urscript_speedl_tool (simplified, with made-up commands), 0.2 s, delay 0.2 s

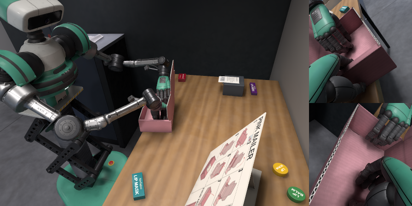R -41 630 757, -1 100 -6, 30 6 95, 31, tips 15 23 124, 21 69 125, 3 69 125, -12 71 122, -27 72 109. L -18 626 936, -1 100 -9, 14 9 99, 6, tips 16 -53 122, 21 -73 125, 4 -75 124, -12 -75 121, -27 -77 109. Base. Camera 649, -5 57 82, 100 9 0

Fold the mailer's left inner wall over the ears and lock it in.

right: speedl(in_tool([0.000, 0.000, 0.000, 0.00, 0.00, 0.00]), a=5)
right: rq_move(152)
right: set_thumb([0.000, 0.000, 0.000])
right: set_index([0.000, 0.000, 0.000])
right: set_middle([0.002, 0.005, -0.001])
right: set_ring([0.000, 0.000, 0.000])
right: set_little([0.000, 0.000, 0.000])
left: speedl(in_tool([0.001, -0.003, -0.001, 0.00, 0.00, 0.00]), a=5)
left: rq_move(255)
left: set_thumb([0.005, -0.001, -0.005])
left: set_index([0.001, 0.006, 0.000])
left: set_middle([0.000, 0.007, -0.002])
left: set_ring([0.000, 0.011, 0.000])
left: set_little([0.000, -0.011, -0.001])
set_base([0.000, 0.000, 0.00])
